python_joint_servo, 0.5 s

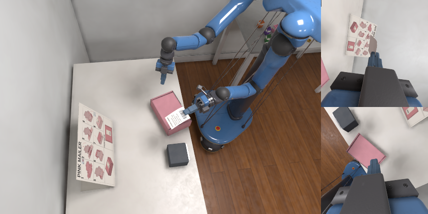R joints -30 54 62 13 -101 -34, 642 164 1106, 12 32 -94, 93 -37 0, 0. L joints 20 -8 127 2 -37 88, 557 379 1114, 94 31 -14, 13 5 99, 0. Torso joints 724. Base. Camera 836 926 2180, -12 -48 -87, -99 16 5
right.servo_j([-0.524, 0.948, 1.089, 0.220, -1.756, -0.597])
right.gripper.move(0.000)
left.servo_j([0.341, -0.138, 2.219, 0.040, -0.652, 1.540])
left.gripper.move(0.000)
torso.move(0.724)
base.move(0.000, 0.000, 0.000)

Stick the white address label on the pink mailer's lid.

right.servo_j([-0.524, 0.945, 1.093, 0.220, -1.756, -0.598])
left.servo_j([0.341, -0.141, 2.217, 0.039, -0.647, 1.541])
torso.move(0.679)
